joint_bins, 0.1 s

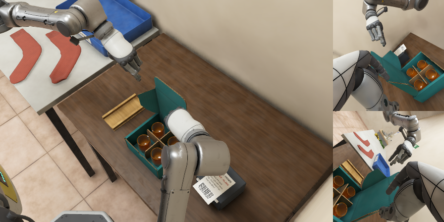R joints 19 30 2 126 78 -83 -50, 568 -189 262, 41 32 -85, 2 94 35, 17, tips 15 27 134, 17 74 135, 7 46 79, -11 44 71. L joints 57 54 -51 119 86 -54 -25, 592 69 276, 19 -14 -97, 2 99 -14, 33, tips 13 -16 134, 16 -84 135, 7 -47 80, -11 -43 71. Torso joints 813. Base. Camera 255 -545 1022, 34 46 -82, 73 -68 -7

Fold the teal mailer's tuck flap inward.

126 123 133 129 127 129 138 40 128 128 128 128 128 128 128 128 128 128 128 128 130 127 130 120 139 125 130 80 128 128 128 128 128 128 128 128 128 128 128 128 128 128 128 128
